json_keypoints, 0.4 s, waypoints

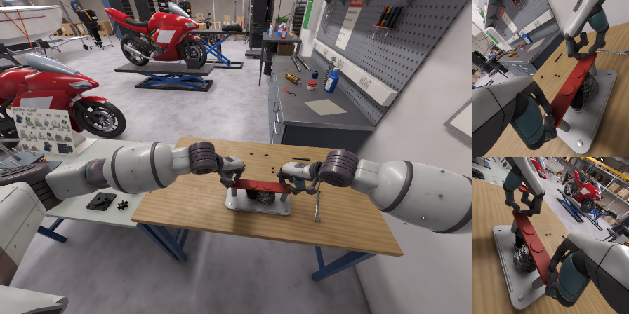R 567 -158 112, 0 -1 -100, 79 61 0, 0, tips 22 43 133, 28 70 137, 9 56 80. L 570 73 112, 1 0 -100, -85 53 -1, 0, tips 24 -43 134, 27 -70 136, 9 -56 81. Base. Camera 155 11 671, 71 9 -70, 12 -99 0
{"right": {"points": [567.0, -157.1, 231.9, 559.6, -164.1, 111.9, 575.3, -151.8, 111.9], "thumb": [21.5, 43.5, 133.3], "index": [27.7, 70.1, 137.1], "middle": [9.0, 55.6, 80.1]}, "left": {"points": [568.3, 73.3, 232.4, 561.1, 78.5, 112.3, 578.0, 67.9, 112.5], "thumb": [23.7, -43.1, 133.5], "index": [27.0, -70.4, 135.6], "middle": [8.9, -55.5, 80.7]}, "base": [0.0, 0.0, 0.000]}

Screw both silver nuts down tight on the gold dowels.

{"right": {"points": [569.2, -159.0, 228.9, 560.9, -165.2, 108.9, 578.4, -155.0, 108.9], "thumb": [28.1, 61.8, 124.1], "index": [30.7, 52.7, 125.6], "middle": [9.0, 55.5, 80.1]}, "left": {"points": [569.2, 73.7, 229.3, 562.2, 79.5, 109.3, 577.8, 66.9, 109.4], "thumb": [26.4, -59.7, 124.4], "index": [30.0, -54.4, 126.6], "middle": [8.9, -55.6, 79.7]}, "base": [0.0, -0.2, 0.000]}
